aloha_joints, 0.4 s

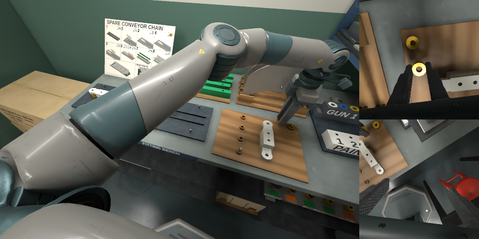R joints 129 53 -90 125 -58 106 -73, 420 -283 312, 7 -10 -99, -54 -84 4, 128. L joints 99 -14 -108 47 -69 81 -25, 685 -160 54, -1 0 -100, -99 -13 1, 28. Torso joints 549. Base. Head 26 48. Camera 127 32 513, 60 29 -74, 43 -90 0
[1.723, -0.238, -1.892, 0.818, -1.213, 1.417, -0.436, 0.22, 2.252, 0.931, -1.563, 2.176, -1.015, 1.854, -1.277, 1.00, 0.549, 0.000, 0.000, 0.000, 0.448, 0.830]

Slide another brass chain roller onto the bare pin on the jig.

[1.823, -0.007, -1.893, 1.196, -1.208, 1.373, -0.314, 0.00, 2.252, 0.931, -1.563, 2.176, -1.014, 1.854, -1.277, 1.00, 0.549, 0.000, 0.000, 0.000, 0.448, 0.830]
